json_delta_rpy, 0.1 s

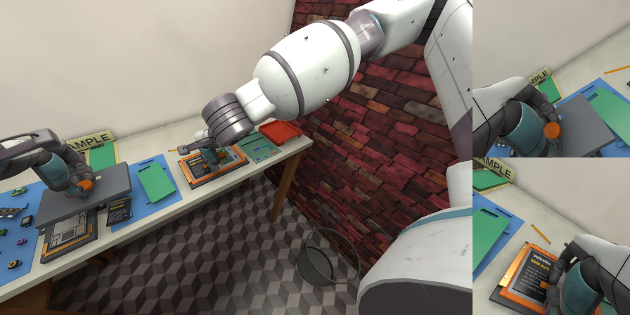R 612 -167 29, 0 0 -100, 100 -8 0, 0, tips 24 46 133, 28 68 135, 9 55 82. L 629 144 118, 2 -3 -100, -100 0 -2, 27, tips 21 -35 153, 34 -82 154, 9 -83 155. Base. Camera 248 -43 429, 60 -38 -70, -53 -85 0

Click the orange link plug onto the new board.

{"right": {"position": {"x": 0.3, "y": -9.3, "z": 0.7}, "rotation": {"roll": 0.0, "pitch": 0.0, "yaw": -0.5}}, "left": {"grip": 0.10}}
